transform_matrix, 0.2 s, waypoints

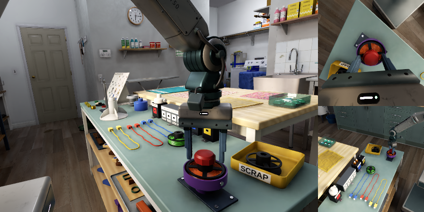R 524 38 93, 0 0 -100, -76 65 0, 62. Base. Camera 291 -290 300, 35 91 -21, 93 -37 -6
matrix: -0.651 -0.759 0.003 0.524 -0.759 0.651 0.004 0.038 -0.005 0.000 -1.000 0.093; gripper: 0.062
base: 0.000 0.000 0.000

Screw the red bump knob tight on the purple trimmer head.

matrix: -0.184 -0.983 0.008 0.524 -0.983 0.184 0.001 0.038 -0.003 -0.007 -1.000 0.092
